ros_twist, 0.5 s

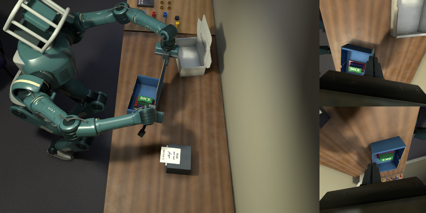R 592 -166 160, 1 54 -84, -100 2 0, 2. L 593 132 181, 0 0 -100, 100 2 0, 2. Base. Camera 694 -862 1374, -6 52 -85, 98 20 6

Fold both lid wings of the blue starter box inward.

right_twist: {linear: {x: -0.054, y: 0.014, z: -0.001}, angular: {x: 0.03, y: -0.04, z: -0.94}}
right_gripper: {position: 0.000}
left_twist: {linear: {x: -0.039, y: -0.010, z: -0.001}, angular: {x: -0.02, y: -0.03, z: 0.94}}
left_gripper: {position: 0.000}
cmd_vel: {linear: {x: 0.000, y: 0.000}, angular: {z: 0.000}}
